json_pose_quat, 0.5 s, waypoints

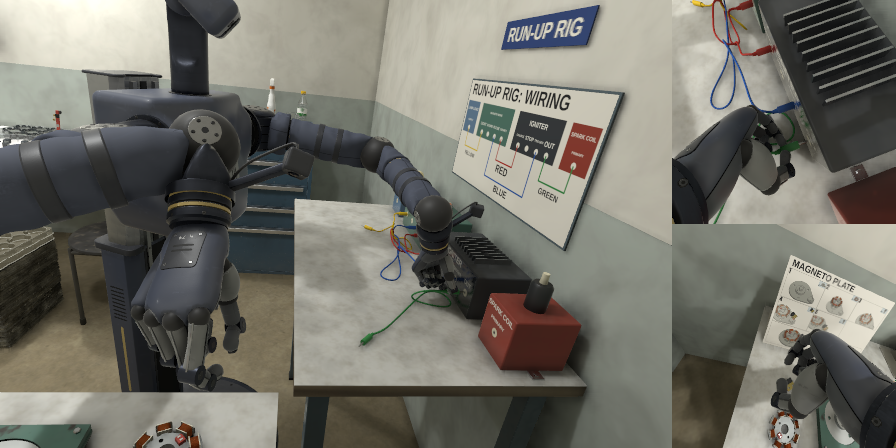R 401 -430 219, 25 5 -97, 18 -98 0, 11, tips 17 28 106, 17 66 107, 6 43 74, -10 40 66, -21 39 59. L 630 119 43, 51 -20 -84, 38 -82 43, 1, tips 18 -34 107, 19 -55 108, 7 -45 63, -10 -43 56, -22 -42 51. Base. Camera 561 -677 494, -24 89 -38, 95 30 11
{"right": {"position": [0.401, -0.430, 0.219], "rotation": [0.012, -0.988, -0.088, -0.128], "gripper": 0.011, "thumb": [0.017, 0.028, 0.106], "index": [0.017, 0.066, 0.107], "middle": [0.006, 0.043, 0.074], "ring": [-0.010, 0.040, 0.066], "little": [-0.021, 0.039, 0.059]}, "left": {"position": [0.630, 0.119, 0.043], "rotation": [0.169, 0.926, 0.245, 0.230], "gripper": 0.001, "thumb": [0.018, -0.034, 0.107], "index": [0.019, -0.055, 0.108], "middle": [0.007, -0.045, 0.063], "ring": [-0.010, -0.043, 0.056], "little": [-0.022, -0.042, 0.051]}, "base": [0.000, 0.000, 0.000]}

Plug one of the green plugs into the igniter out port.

{"right": {"thumb": [0.017, 0.029, 0.106], "middle": [0.006, 0.044, 0.074], "ring": [-0.010, 0.040, 0.065]}, "left": {"position": [0.636, 0.122, 0.042], "rotation": [0.169, 0.927, 0.245, 0.230], "thumb": [0.018, -0.039, 0.105], "index": [0.020, -0.049, 0.104], "ring": [-0.011, -0.042, 0.056], "little": [-0.021, -0.042, 0.051]}, "base": [0.000, 0.000, -0.001]}
